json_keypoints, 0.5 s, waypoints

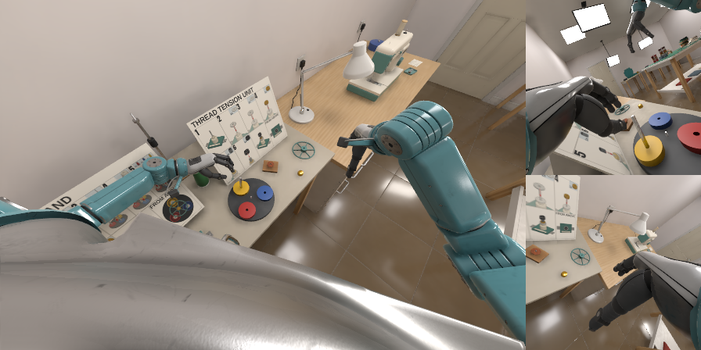R 456 -123 1143, 0 0 -100, 100 0 0, 96, tips 15 -12 123, 21 106 124, 4 106 125. L 388 252 994, 26 -60 -76, -62 50 -61, 27, tips 15 -26 125, 25 -67 126, 7 -68 126. Base. Head 17 58. Camera 89 20 1532, 51 16 -84, 30 -95 0
{"right": {"points": [456.2, -123.4, 1263.4, 398.2, -123.4, 1143.4, 514.2, -123.4, 1143.4], "thumb": [15.0, -12.0, 123.1], "index": [21.2, 105.6, 124.3], "middle": [4.0, 106.3, 125.3]}, "left": {"points": [356.3, 323.4, 1084.8, 373.2, 263.5, 979.6, 402.3, 240.2, 1007.9], "thumb": [15.0, -25.7, 124.8], "index": [25.2, -66.9, 126.0], "middle": [6.9, -68.0, 125.6]}, "base": [0.0, 0.0, 0.000], "head": [0.303, 1.004]}

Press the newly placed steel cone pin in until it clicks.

{"right": {"points": [456.6, -123.2, 1263.2, 398.5, -123.2, 1143.2, 514.5, -123.2, 1143.2]}, "left": {"points": [360.9, 312.5, 1092.4, 371.4, 262.7, 979.4, 411.8, 231.2, 1013.9], "thumb": [15.0, -18.6, 124.0], "index": [23.8, -74.9, 125.9], "middle": [6.5, -75.9, 125.5]}, "base": [-0.1, 0.0, 0.000]}
